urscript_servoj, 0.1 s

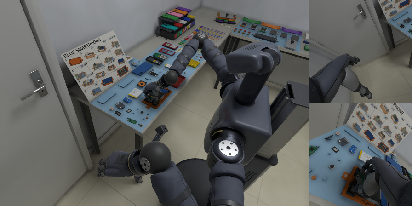R joints 111 42 -116 127 57 -74 104, 489 -141 34, 0 5 -100, 98 -20 -1, 8, tips 18 30 107, 18 63 108, 6 43 74, -10 41 65, -22 40 58. L joints 85 101 -48 127 96 -87 29, 365 405 219, 0 0 -100, -100 0 0, 96, tips 15 12 123, 21 -106 124, 4 -106 125, -13 -107 122, -28 -104 102. Torso joints 543. Base. Camera 203 635 800, 23 -68 -69, -93 -37 7
servoj([1.9338, 0.7287, -2.0257, 2.2097, 1.0003, -1.2966, 1.8211]) # right
rq_move(234) # right
set_thumb([0.018, 0.030, 0.107]) # right
set_index([0.018, 0.063, 0.108]) # right
set_middle([0.006, 0.043, 0.074]) # right
set_ring([-0.010, 0.041, 0.065]) # right
set_little([-0.022, 0.040, 0.058]) # right
servoj([1.4856, 1.7541, -0.8338, 2.2145, 1.6770, -1.5098, 0.5050]) # left
rq_move(0) # left
set_thumb([0.015, 0.012, 0.123]) # left
set_index([0.021, -0.106, 0.124]) # left
set_middle([0.004, -0.106, 0.125]) # left
set_ring([-0.013, -0.107, 0.122]) # left
set_little([-0.028, -0.104, 0.102]) # left
set_torso([0.543])
set_base([0.000, 0.000, 0.0000])

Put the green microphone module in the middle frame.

servoj([1.9361, 0.7497, -2.0302, 2.2150, 0.9943, -1.2803, 1.7941]) # right
set_index([0.017, 0.063, 0.108]) # right
set_middle([0.006, 0.044, 0.073]) # right
set_ring([-0.010, 0.040, 0.066]) # right
set_little([-0.021, 0.040, 0.059]) # right
servoj([1.4857, 1.7531, -0.8330, 2.2146, 1.6767, -1.5108, 0.5058]) # left
set_base([0.000, 0.000, -0.0003])
